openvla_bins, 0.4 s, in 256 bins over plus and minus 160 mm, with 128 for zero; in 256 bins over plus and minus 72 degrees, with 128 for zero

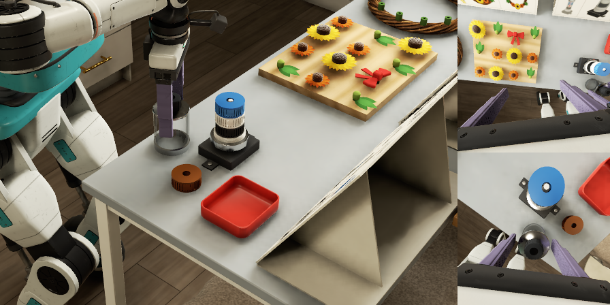R -107 -69 1418, -3 79 61, -14 60 -78, 88. L 130 -357 1489, -3 79 61, -40 55 -73, 128. Camera 889, 3 -79 -61

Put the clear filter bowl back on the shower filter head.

128 133 132 128 128 128 56 128 128 128 128 128 128 255
